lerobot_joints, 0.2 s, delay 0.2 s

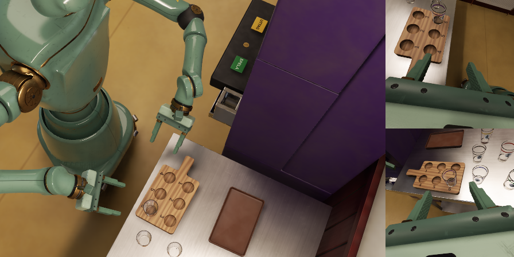R joints 24 111 -43 138 11 -18 -87, 442 -352 132, 77 28 -57, 34 -94 -1, 76. L joints 77 15 -74 91 -109 63 -43, 481 -123 105, -3 -76 -65, -100 3 0, 72. Torso joints 286. Camera 712 -624 1495, -11 39 -91, 90 43 7
{"right_j1.pos": 24.3, "right_j2.pos": 110.7, "right_j3.pos": -42.9, "right_j4.pos": 137.8, "right_j5.pos": 10.9, "right_j6.pos": -18.3, "right_j7.pos": -86.5, "right_grip.pos": 69, "left_j1.pos": 76.6, "left_j2.pos": 15.1, "left_j3.pos": -73.6, "left_j4.pos": 91.0, "left_j5.pos": -109.4, "left_j6.pos": 63.2, "left_j7.pos": -43.2, "left_grip.pos": 66, "t1.pos": 286.3}

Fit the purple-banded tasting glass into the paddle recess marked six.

{"done": true}
